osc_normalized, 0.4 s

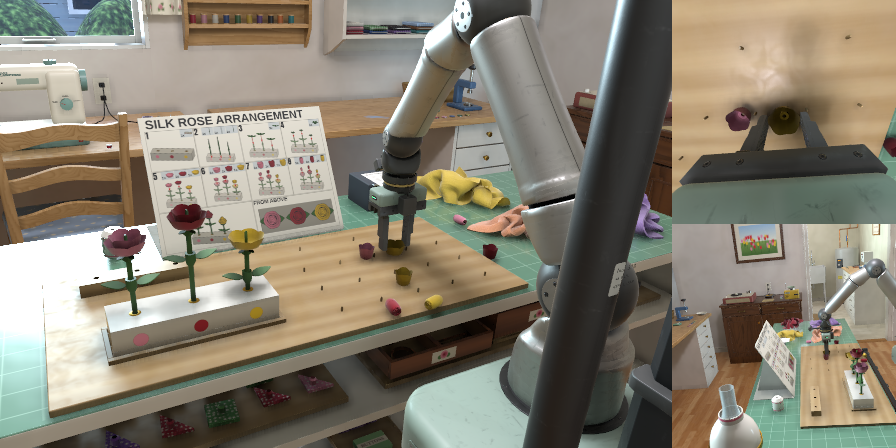R 524 -36 42, 0 0 -100, 0 -100 0, 46. Camera -359 564 526, 82 -43 -39, -45 -89 3

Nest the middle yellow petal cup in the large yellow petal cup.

[-0.035, 0.127, 0.262, 0.001, 0.005, 0.024, 0.20]
